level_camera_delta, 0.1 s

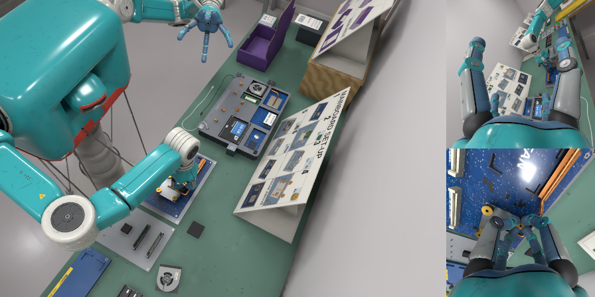R -55 828 407, 0 100 1, 72 1 -69, 9, tips 0 -10 123, 11 0 123, 0 12 122, -12 0 122. L -8 551 727, -7 7 -100, -100 -5 7, 126, tips 0 73 123, 73 0 123, 0 -73 123, -73 0 123. Base. Camera 866, 6 84 54, 100 -8 0

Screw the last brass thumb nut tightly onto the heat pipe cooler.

R499502500500558500491t500515490i479500487m500479487r521500486 L500500500
